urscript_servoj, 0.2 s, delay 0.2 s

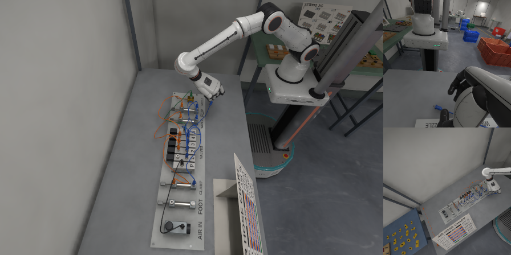R joints -21 53 67 -133 -122 92, 552 161 123, -6 -43 -90, -94 34 -10, 26, tips 24 34 155, 24 100 157, 9 62 105, -14 57 94, -31 55 85. Torso joints 558. Base. Camera 666 1008 903, -2 -60 -80, -100 -4 6
servoj([-0.3617, 0.9186, 1.1645, -2.3128, -2.1373, 1.5979])
rq_move(207)
set_thumb([0.024, 0.034, 0.155])
set_index([0.024, 0.100, 0.157])
set_middle([0.009, 0.062, 0.105])
set_ring([-0.014, 0.057, 0.094])
set_little([-0.031, 0.055, 0.085])
set_torso([0.558])
set_base([0.000, 0.000, 0.0000])

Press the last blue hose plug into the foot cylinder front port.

servoj([-0.3651, 1.1038, 1.0866, -2.4037, -2.1154, 1.6315])
set_thumb([0.024, 0.033, 0.155])
set_little([-0.030, 0.055, 0.084])
